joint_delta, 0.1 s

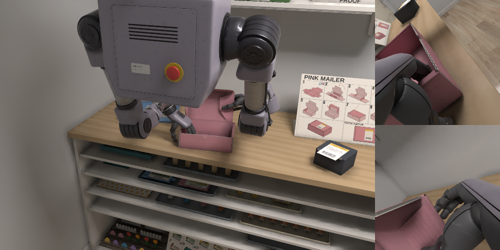R joints 26 -1 70 67 -64 2, 603 -33 1009, -17 92 -36, 98 18 -1, 57, tips 16 9 125, 24 80 126, 5 80 125, -14 81 121, -35 82 109. L joints 8 -8 91 28 -94 -81, 430 117 878, 1 1 -100, -9 100 1, 47, tips 15 -16 124, 23 -79 126, 5 -78 126, -14 -78 122, -35 -79 109. Torso joints 680. Base. Camera -786 -328 1593, 85 29 -44, 33 -94 1

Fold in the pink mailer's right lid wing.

R504497494495504500495t501504500i500500500m500500500r500500500l500500500 L493492483469515490504t500500500i500496500m500498502r500500500l500500500 T499 B500500500
